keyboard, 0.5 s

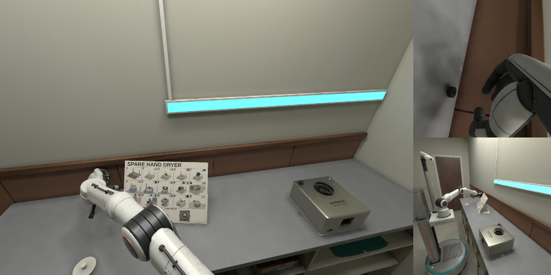R -533 693 737, 22 64 73, -94 -6 34, 19, tips 24 39 155, 24 95 157, 9 62 105, -14 57 94, -30 55 85. Base. Camera 776, 0 47 88, 100 0 0

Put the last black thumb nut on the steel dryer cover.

> f42 w3 x1
